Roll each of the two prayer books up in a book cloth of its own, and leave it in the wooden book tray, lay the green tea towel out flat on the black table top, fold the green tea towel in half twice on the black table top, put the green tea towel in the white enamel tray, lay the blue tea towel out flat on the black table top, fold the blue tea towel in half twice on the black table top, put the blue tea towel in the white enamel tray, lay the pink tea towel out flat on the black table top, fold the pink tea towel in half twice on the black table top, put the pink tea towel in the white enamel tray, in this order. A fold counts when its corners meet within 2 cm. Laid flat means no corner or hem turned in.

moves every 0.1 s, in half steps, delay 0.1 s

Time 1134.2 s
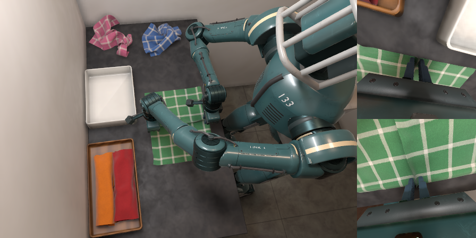C565 R545764370499600500484500599004e534719443 L490766360500600501483499599005e531677306

hold
R500506502500500500495
hold
hold
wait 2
L500510500
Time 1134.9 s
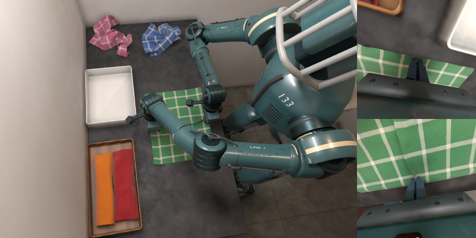C565 R545764370499600500484500599002e534719443 L490766360500600501483499599004e531677306

hold
L502508500
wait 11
L502510500
hold
R500508500 L502508500
hold
R500506502
hold
hold
hold
hold
hold
hold
L502510500
hold
L502508500
hold
hold
hold
hold
hold
hold
L502510500
hold
L502508500
R500508500
hold
R500506500
hold
L502510500
hold
L502508500
hold
hold
R500502500500498502500 L502506500499500496500
R500498500501498504500 L502502500499500494500
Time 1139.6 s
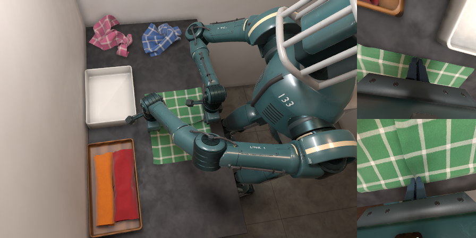C565 R545764370499600500483500599002e534719443 L490765360501600501483499599004e531678306

R500494500499498506500 L502498500499500494500
R500490500499500506500 L500494500499500496495
R500486502 L500488500
R498482500 L498482500
R498478500 L498478498
